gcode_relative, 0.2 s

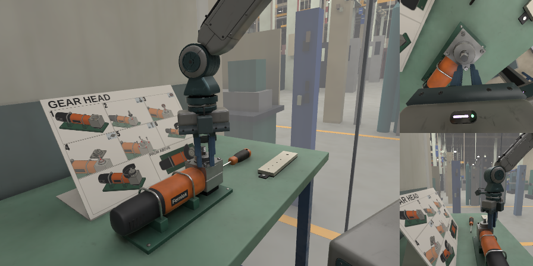R 451 259 105, 0 0 -100, -41 -91 0, 18. Base. Camera -12 522 313, 85 -46 -25, -49 -87 -6

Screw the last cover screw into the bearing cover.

G91 G1 X0.0 Y0.0 Z0.0 A0.2 B0.1 C0.0 S22.8
